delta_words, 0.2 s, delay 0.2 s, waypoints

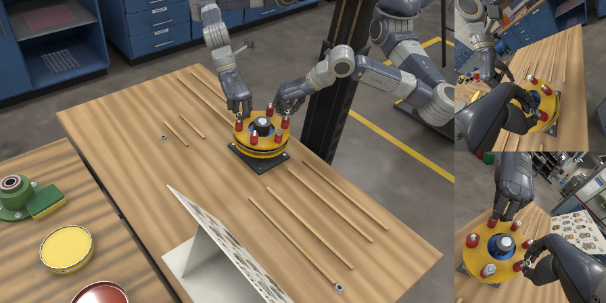R 64 719 915, 0 100 -1, 55 -1 -83, 12, tips 16 34 124, 24 62 125, 7 61 125, -10 42 58, -22 42 52. L 217 718 931, -1 100 1, 97 1 -23, 12, tips 16 -34 123, 23 -62 125, 6 -60 124, -10 -42 58, -22 -41 52. Base. Camera 896, 3 70 72, 100 -4 0

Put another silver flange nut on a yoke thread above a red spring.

R down 13 cw 1 close 12t500505499i500498499m500497499r500500500l501499501 L right 1 down 13 near 1 close 12t500497499i499504499m501500501r500501500l501501501 B500500500
